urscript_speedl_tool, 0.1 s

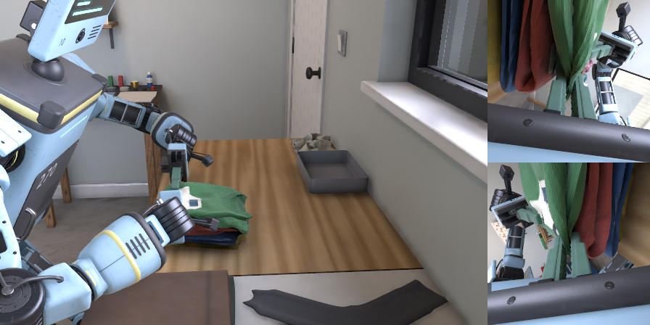R -168 508 987, -14 40 91, 6 92 -40, 8. L -180 503 1120, 3 34 -94, 2 -94 -34, 8. Base. Camera 602, 0 36 93, 100 0 0

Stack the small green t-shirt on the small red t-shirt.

speedl(in_tool([-0.002, 0.017, -0.006, 0.00, 0.00, 0.00]), a=5) # right
rq_move(236) # right
speedl(in_tool([0.000, 0.000, 0.000, 0.00, 0.00, 0.00]), a=5) # left
rq_move(238) # left
set_base([0.000, 0.000, 0.00])
